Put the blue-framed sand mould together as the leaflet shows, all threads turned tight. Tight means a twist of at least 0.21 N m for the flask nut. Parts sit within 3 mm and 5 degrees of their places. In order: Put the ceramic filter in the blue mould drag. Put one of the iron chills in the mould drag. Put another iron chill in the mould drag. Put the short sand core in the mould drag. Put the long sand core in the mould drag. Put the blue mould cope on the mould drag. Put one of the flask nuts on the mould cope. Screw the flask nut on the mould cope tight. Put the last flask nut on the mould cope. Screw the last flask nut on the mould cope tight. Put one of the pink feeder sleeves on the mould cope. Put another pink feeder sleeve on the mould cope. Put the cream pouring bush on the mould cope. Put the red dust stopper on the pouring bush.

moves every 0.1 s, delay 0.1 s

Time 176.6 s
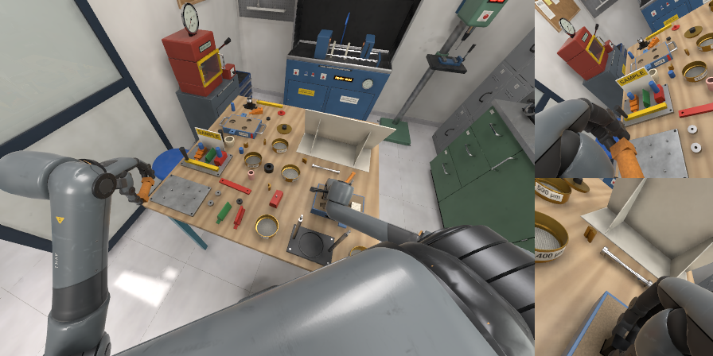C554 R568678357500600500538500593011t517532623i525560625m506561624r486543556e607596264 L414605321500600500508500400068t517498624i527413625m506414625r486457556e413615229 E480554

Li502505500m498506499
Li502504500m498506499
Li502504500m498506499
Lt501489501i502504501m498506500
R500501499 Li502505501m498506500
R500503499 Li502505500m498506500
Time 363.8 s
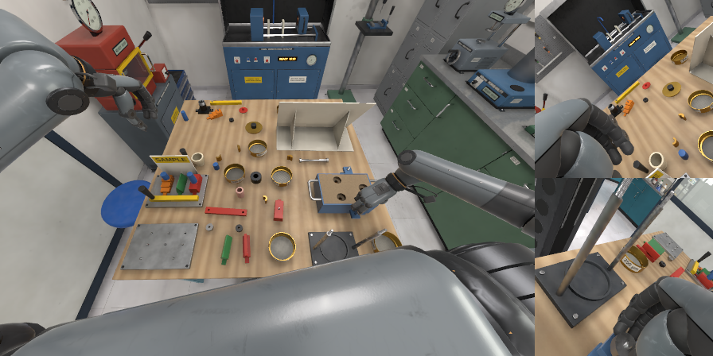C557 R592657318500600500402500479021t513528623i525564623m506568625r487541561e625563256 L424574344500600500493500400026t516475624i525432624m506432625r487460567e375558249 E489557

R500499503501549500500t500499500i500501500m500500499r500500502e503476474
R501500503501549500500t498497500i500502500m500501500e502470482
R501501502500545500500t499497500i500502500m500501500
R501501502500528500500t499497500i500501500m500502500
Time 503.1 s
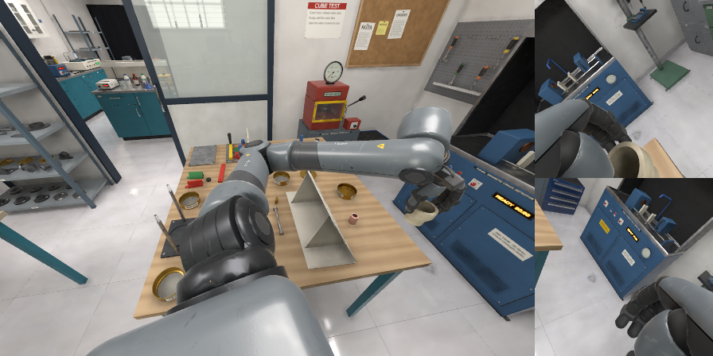C539 R623602219500600501581500559040t517519624i526575625m506575625r487540566e566590130 L596583323500600500400500490050t516488624i526422625m506421625r486457556e494568355 E569539

B571501524
B572501526
B571501526
B572501526
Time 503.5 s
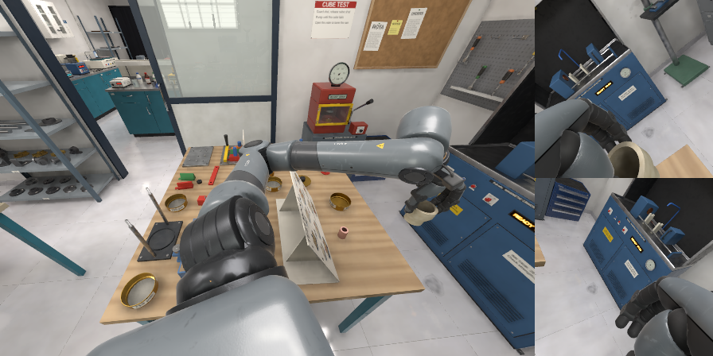C539 R623602219500600500581500559040t517519624i526575625m506575625r487540566e565590129 L596583323500600500400500490050t516488624i526422625m506421625r486457556e493568355 E569539

B571501525
B568502525
B565501524
B562501521
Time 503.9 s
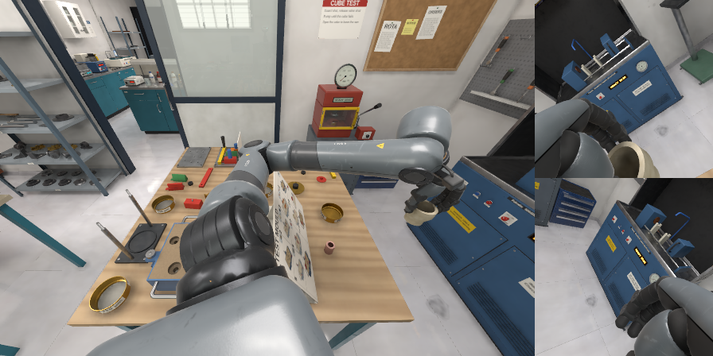C539 R623602219500600500581500559040t517519624i526575625m506575625r487540566e561590127 L596583323500600500400500490050t516488624i526422625m506421625r486457556e491568354 E569539

B559501519
B555501520
B550501518
L499499499 B545501515
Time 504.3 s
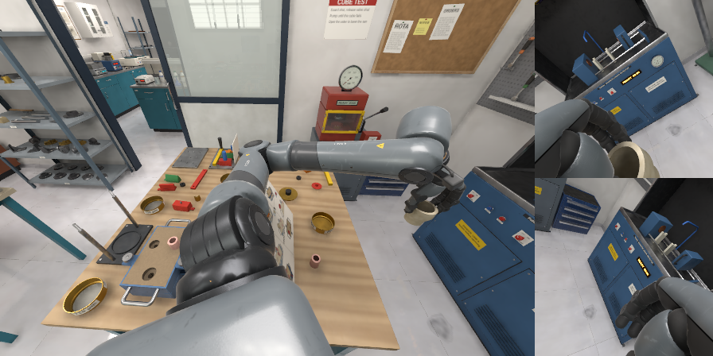C539 R623602219500600500581500559040t517519624i526575625m506575625r487540566e565589129 L596583323500600500400500490050t516488624i526422625m506421625r486457556e493568355 E569539

R498499499 B539501513
B534501511
L498499499 B527500508
B521500506
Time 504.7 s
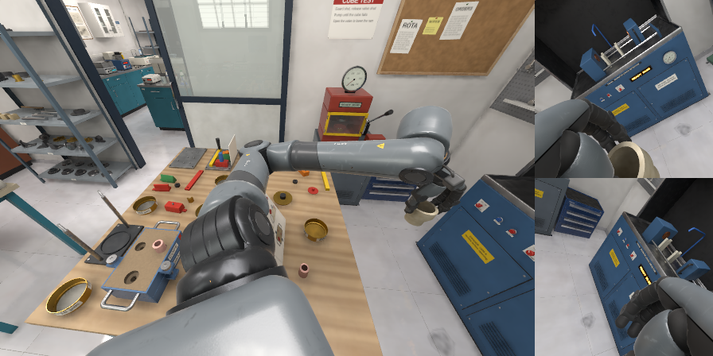C539 R623602218500600500581500559040t517519624i526575625m506575625r487540566e565589129 L596583323500600500400500490050t516488624i526422625m506421625r486457556e493568355 E569539

B514500504
B507500504
B502500504
B500500508
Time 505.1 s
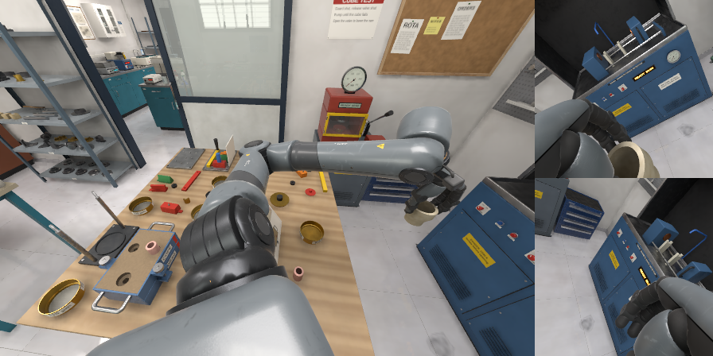C539 R623602219500600500581500559040t517519624i526575625m506575625r487540566e565589129 L596583323500600500400500490050t516488624i526422625m506421625r486457556e493568355 E569539

B500500516
B500500524
R501500502 L501500502 B500500531
L500500502 B500500536
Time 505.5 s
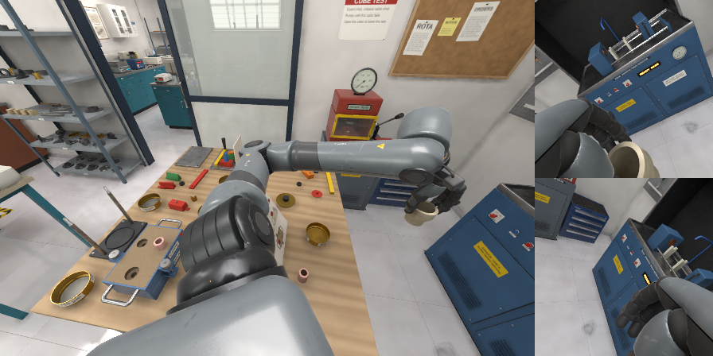C539 R623602219500600501581500559040t517519624i526575625m506575625r487540566e565590129 L596583323500600500400500490050t516488624i526422625m506421625r486457556e494568355 E569539

B500500543
L498499500 B500500549
R499500500 B500500555
R500500501 B500500560
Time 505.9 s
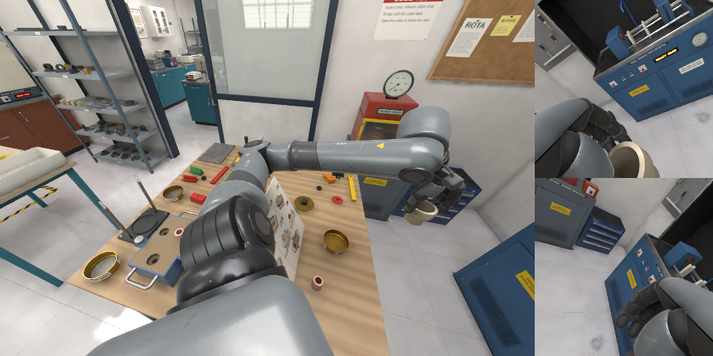C539 R623602219500600500581500559040t517519624i526575625m506575625r487540566e566590130 L596583323500600500400500490050t516488624i526422625m506421625r486457556e494568355 E569539

B500500565
L499500501 B500500569
B500500573
B500500577
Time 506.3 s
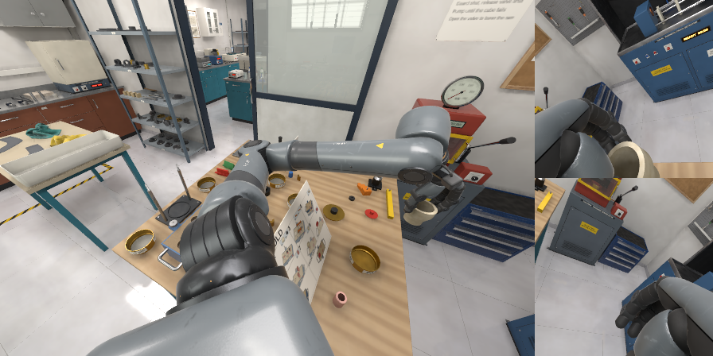C539 R623602219500600500581500559040t517519624i526575625m506575625r487540566e566590129 L596583323500600500400500490050t516488624i526422625m506421625r486457556e493568355 E569539

B500500581
R499500501 B500500583
B500500585
B500500585
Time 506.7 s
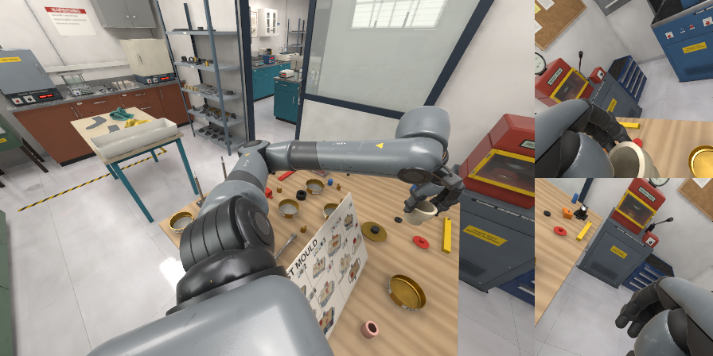C539 R623602219500600500581500559040t517519624i526575625m506575625r487540566e563590127 L596583323500600500400500490050t516488624i526422625m506421625r486457556e497568355 E569539

B500500585
B499500584
B499500583
B500500582
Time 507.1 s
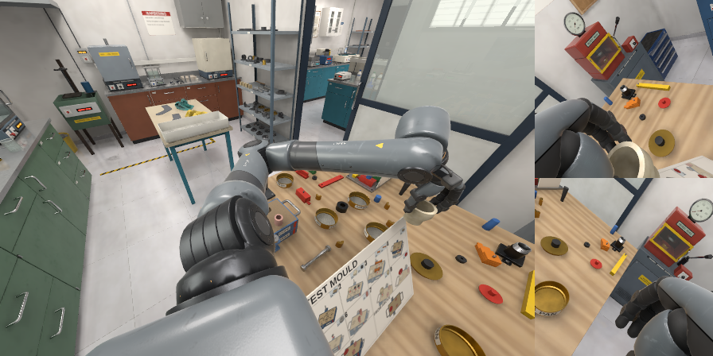C539 R623602219500600500581500559040t517519624i526575625m506575625r487540566e566590129 L596583323500600500400500490050t516488624i526422625m506421625r486457556e493568355 E569539

B500500580
Lt503486498i500506499 B500500576
B500500571
B500500567
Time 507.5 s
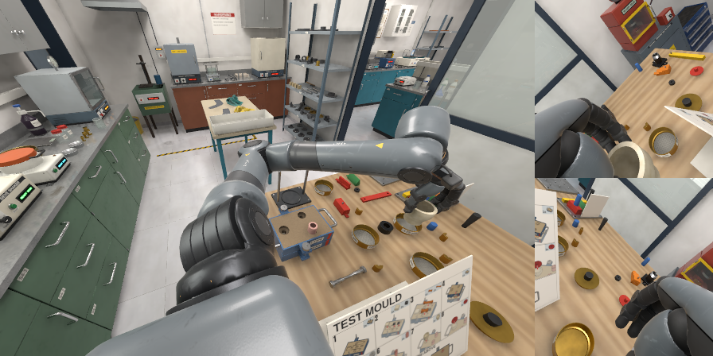C539 R623602219500600500581500559040t517519624i526575625m506575625r487540566e566590129 L596583323500600500400500490050t518487623i526421624m506421625r486457556e493568355 E569539

B500500563
Lt500486499i500507500m499507499 B500500558
R500499499 B500500552
B500500546
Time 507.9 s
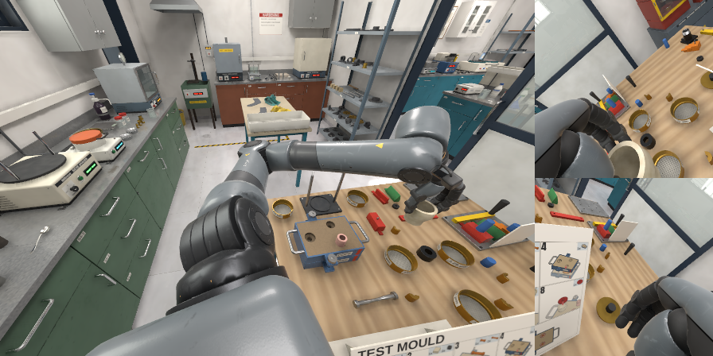C539 R623602219500600500581500559040t517519624i526575625m506575625r487540566e566590129 L596583323500600500400500490050t517487624i526421625m506421625r486457556e493568355 E569539

R500500498 B500500540
L501499499 B500500533
B500500525
B500500518
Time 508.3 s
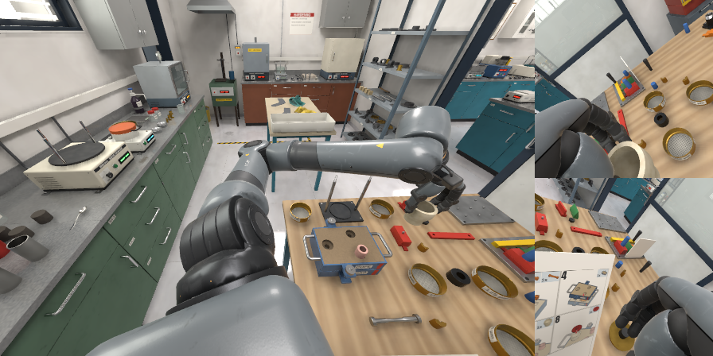C539 R623602219500600500581500559040t517519624i526575625m506575625r487540566e566590129 L596583323500600500400500490050t517487624i526421625m506421625r486457556e494568355 E569539

R500500498 L501500498 B500500511
hold
hold
B500500500
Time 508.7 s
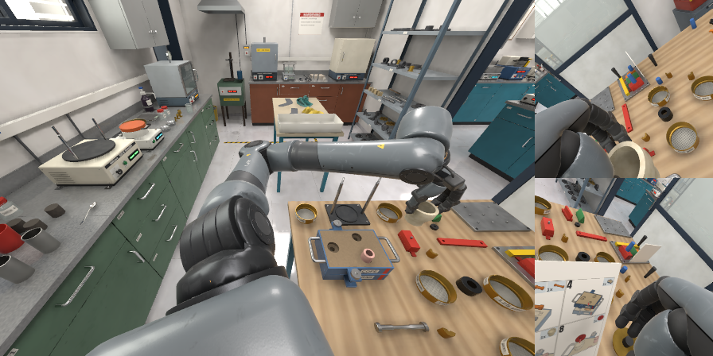C539 R623602218500600500581500559040t517519624i526575625m506575625r487540566e565589129 L596583323500600500400500490050t517487624i526421625m506421625r486457556e494568355 E569539

E492501
E472504
E443507
Lt500486499i500507499 E412510
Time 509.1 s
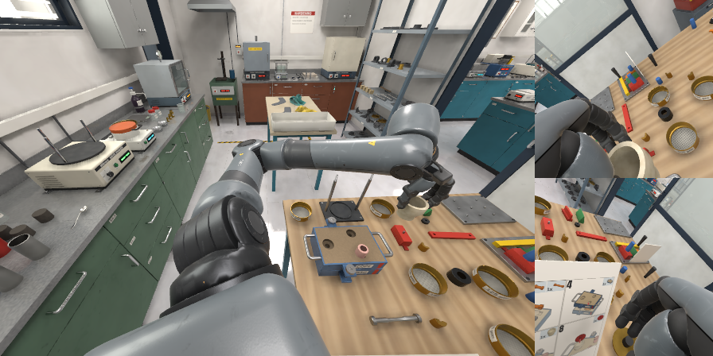C540 R624602226500600500577500564040t517519624i526575625m506575625r487540566e572589133 L590583329500600500401500484050t517487624i526421625m506421625r486457556e486568354 E565540

E383513
E361515
E347517
E343517
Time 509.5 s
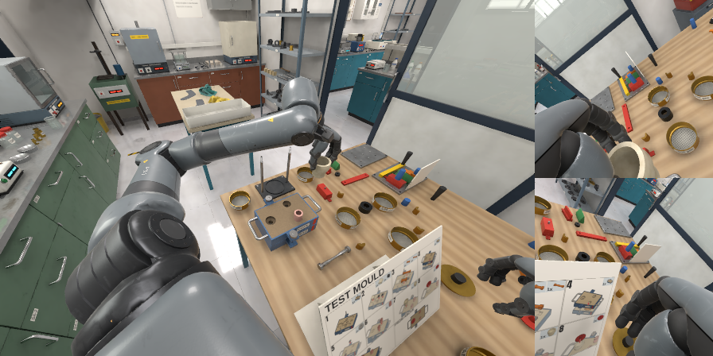C544 R605601296500600500528500596040t517519624i526575625m506575625r487540566e613588190 L520581363500600500427500432050t516488624i526422625m506421625r486457556e419567326 E532544

E348517
E362515
E384513
E414509
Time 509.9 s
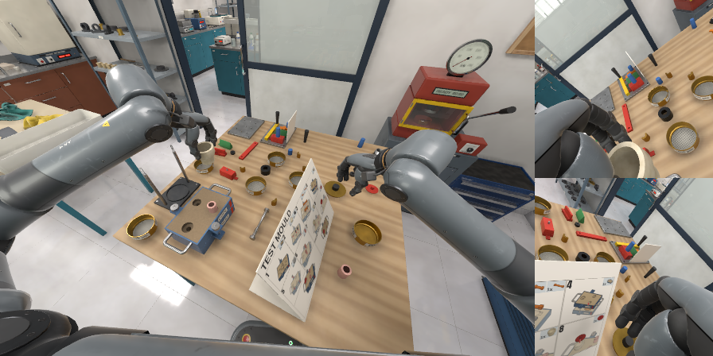C547 R554599342500600500473500596040t517519624i526575625m506575625r487540566e617587257 L446580353500600500474500403050t516488624i526422625m506421625r486457556e380565269 E499547

E448506
hold
hold
hold
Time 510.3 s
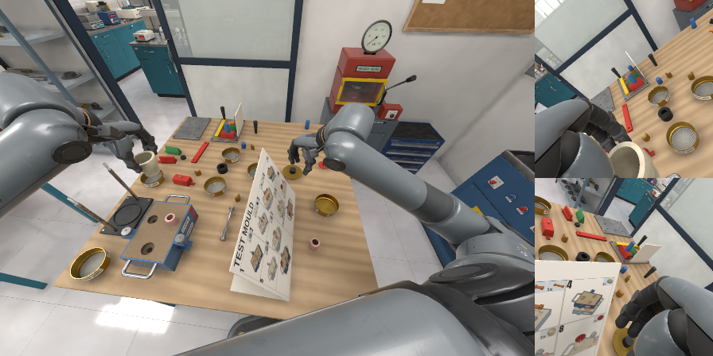C549 R526599352500600500451500587040t517519624i526575625m506575625r487540566e608586284 L419580338500600500498500400050t516488624i526422625m506421625r486457556e375565240 E486549

hold
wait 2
R502503496500495500500t500498500i500502500m500502500
R504507492500488500500t500495500i500505500m500505500
R506512488500481500500
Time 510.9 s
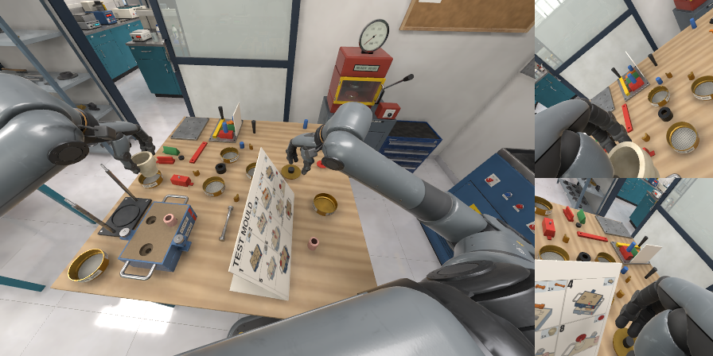C549 R526599351500600500448500586040t517518624i526575625m506575625r487540566e608586283 L418580337500600500498500400050t516488624i526422625m506421625r486457556e375565239 E486549

R508516485500476500500
R509518482500472500500
R509519481500471500500
R509519482500470500500
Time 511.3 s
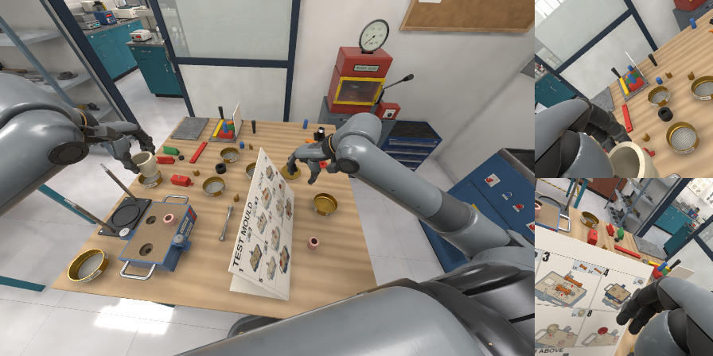C549 R529607344500600500419500559049t517514624i527579625m506580625r487540566e613586273 L418580337500600500498500400050t516488624i526422625m506421625r486457556e375565240 E486549

R509520482500470500500
R509520482500470500500
R510519482500470500500
R510519482500470500500
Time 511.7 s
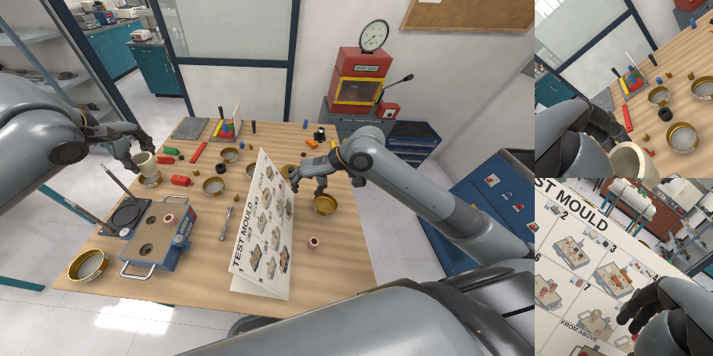C549 R533616336500600500402500517049t517514624i527580625m506580625r487540566e615585269 L418580337500600500498500400050t516488624i526422625m506421625r486457556e375565239 E486549

R509519481500470500500
R509519481500470500500
R509519482500470500500
R509520482500470500500
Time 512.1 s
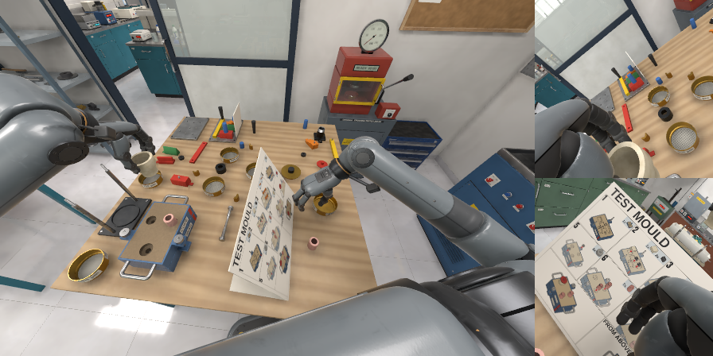C549 R537624328500600500404500472049t517514624i527580625m506580625r487540566e614585270 L418580337500600500498500400050t516488624i526422625m506421625r486457556e375565239 E486549

R509519482500471500500
R509519482500471500500
R509520482500471499500
R509522482501471499500
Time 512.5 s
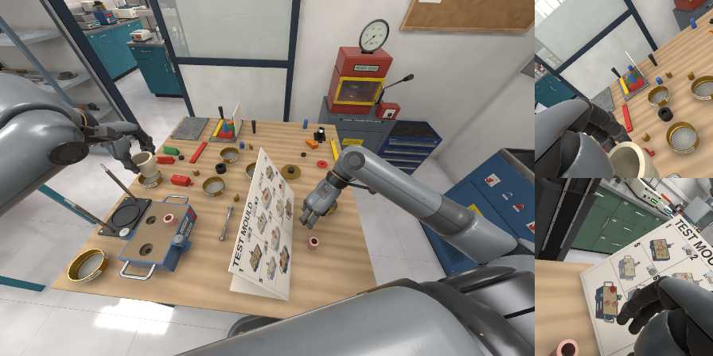C549 R541633320500600499425499434049t517514624i527580625m506580625r487540566e613586272 L418580337500600500498500400050t516488624i526422625m506421625r486457556e375565239 E486549

R508523484501473500500
R505524488500482500500
R503523495500492500500
R501514498
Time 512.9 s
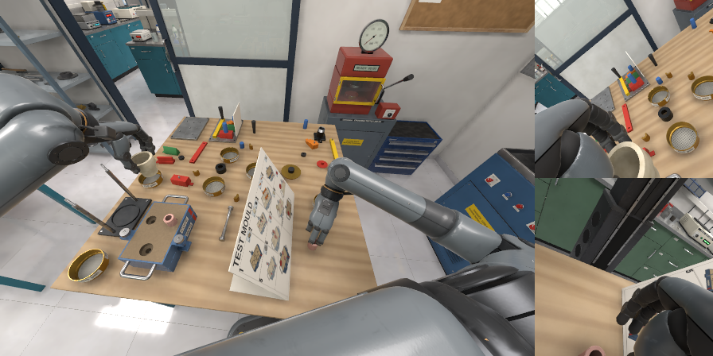C549 R544643314500600500451500413049t517514624i527580625m506580625r487540566e612587273 L418580337500600500498500400050t516488624i526422625m506421625r486457556e375565240 E486549

hold
hold
R500500500500500500500
hold
R500501500
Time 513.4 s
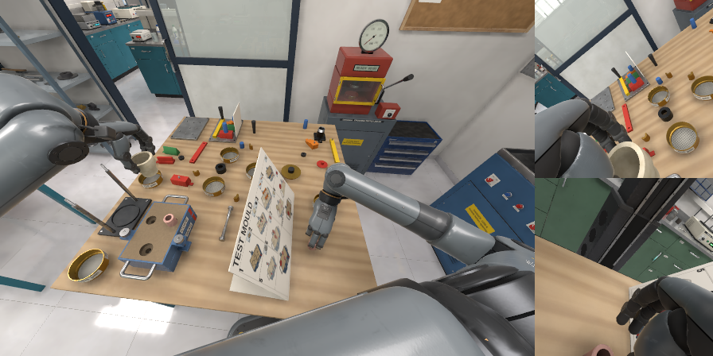C549 R544646314500600500452500412049t517514624i527580625m506580625r487540566e612588273 L418580337500600500498500400050t516488624i526422625m506421625r486457556e375565240 E486549

R500508500
R499516500
R499521500
R499523500
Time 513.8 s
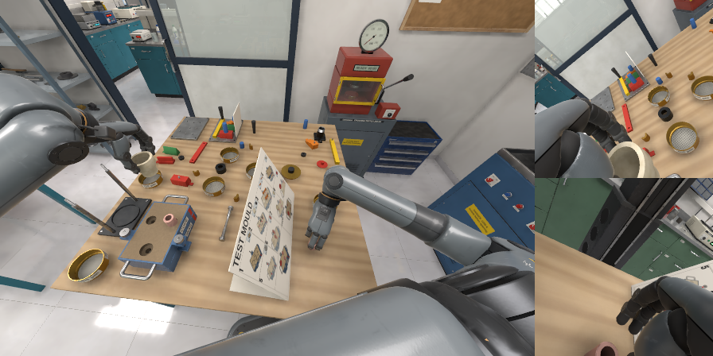C549 R544649314500600500452500412049t517514624i527580625m506580625r487540566e611589273 L418580337500600500498500400050t516488624i526422625m506421625r486457556e375565240 E486549

R499522499
R500518500
R500510500
R500503500
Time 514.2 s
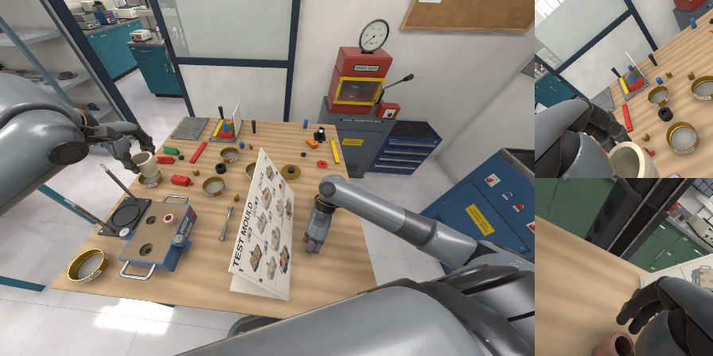C549 R544659314500600500452500412049t517514624i527580625m506580625r487540566e609593273 L418580337500600500498500400050t516488624i526422625m506421625r486457556e375565239 E486549

hold
R500500499
hold
hold
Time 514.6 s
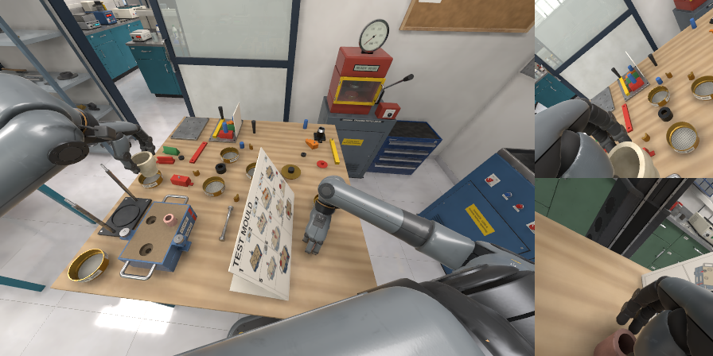C549 R544659314500600500452500412049t517514624i527580625m506580625r487540566e609593273 L418580337500600500498500400050t516488624i526422625m506421625r486457556e375565239 E486549

Rt500507500i500495500m500495500
hold
Ri500495500m500495500
Rt500505500i500495500m500495500
Rt500505500i500495500m500495500
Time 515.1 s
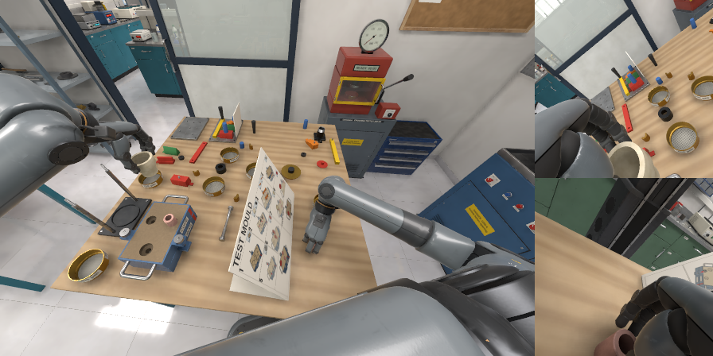C549 R544659314500600500452500412038t517520624i526574625m506575625r487540566e609593273 L418580337500600500498500400050t516488624i526422625m506421625r486457556e375565239 E486549

Rt500505500i500495500m500495500
Rt500505500i500495500m500494500
Rt500502500i500495500m500494500
Rt500500499i500495500m500500499
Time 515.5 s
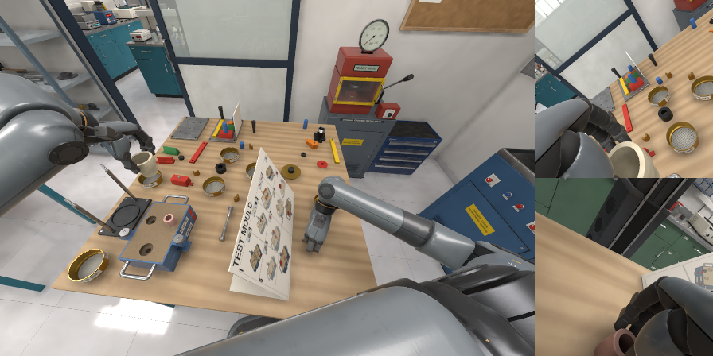C549 R544659314500600500452500412028t517524624i525568625m506569625r487540566e609593273 L418580337500600500498500400050t516488624i526422625m506421625r486457556e375565239 E486549

Rt500507498i500499499m500498498
Rt501513497i500498499m500496498r500500497
hold
R500494500t501510498m500495499r500500497
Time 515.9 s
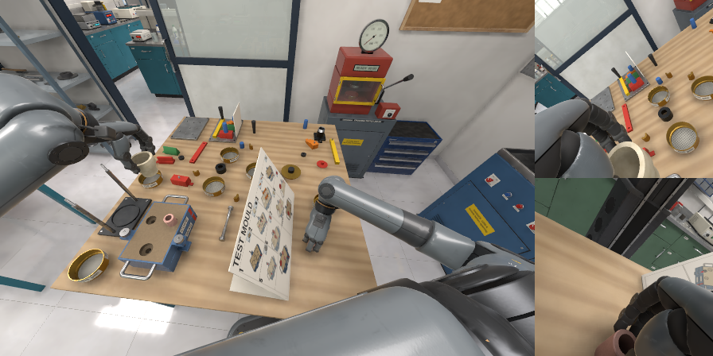C549 R544659314500600500452500412026t517526623i525568624m506569624r487540565e609593273 L418580337500600500498500400050t516488624i526422625m506421625r486457556e375565239 E486549

R500483500i500496499r500500497
R500470500r500500497
R500457500r500500497
R500448500
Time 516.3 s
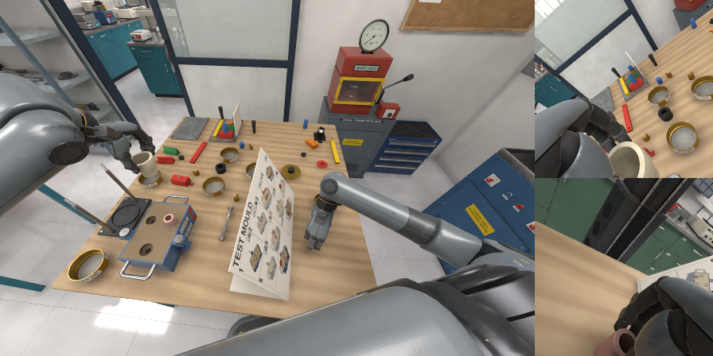C549 R544650314500600500452500412026t517526623i525568624m506569625r487540561e611588273 L418580337500600500498500400050t516488624i526422625m506421625r486457556e375565239 E486549

R500445501500501500500t501511498i500495499m500493498r500501497
R499445503500504500500t501513497i500494499e510472510
R498444506499507500500r500501498e509470512
R497444510499510500500m500493498r500501498e505476511
